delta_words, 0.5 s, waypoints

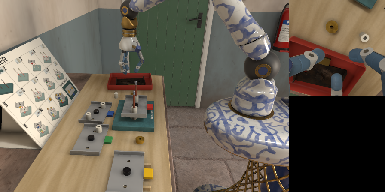R -61 349 956, -1 100 0, -100 -1 9, 40, tips 0 -29 147, 24 14 147, -24 14 147. Base. Camera 487, 1 45 89, 100 -2 0

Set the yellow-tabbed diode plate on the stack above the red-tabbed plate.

R right 8 up 46 near 190 ccw 21 tipright 1 open 1t500500500i500499500m500500500 B500500500
